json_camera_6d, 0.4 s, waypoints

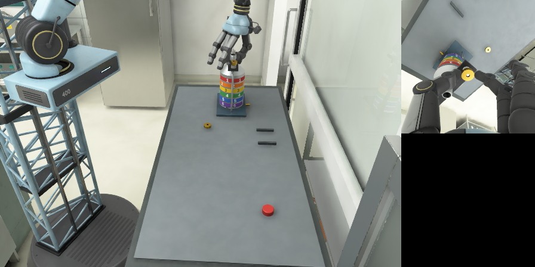R 132 -293 1339, -10 86 50, -79 24 -56, 28, tips 0 -27 175, 30 96 176, 0 24 177, -30 95 177. Base. Camera 787, -1 -82 -57
{"arm": {"position": [0.132, -0.293, 1.339], "rotation": [0.602, 0.452, -0.658, -0.793, 0.238, -0.561], "gripper": 0.028, "thumb": [0.000, -0.027, 0.175], "index": [0.030, 0.096, 0.176], "middle": [0.000, 0.024, 0.177], "ring": [-0.030, 0.095, 0.177]}, "base": [0.000, 0.000, 0.000]}

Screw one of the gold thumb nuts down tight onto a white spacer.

{"arm": {"position": [0.132, -0.293, 1.339], "rotation": [0.647, 0.431, -0.629, -0.757, 0.266, -0.596], "gripper": 0.034, "thumb": [0.000, -0.029, 0.175], "index": [0.030, 0.113, 0.166], "middle": [0.000, 0.028, 0.178], "ring": [-0.030, 0.112, 0.168]}, "base": [0.000, 0.000, -0.001]}
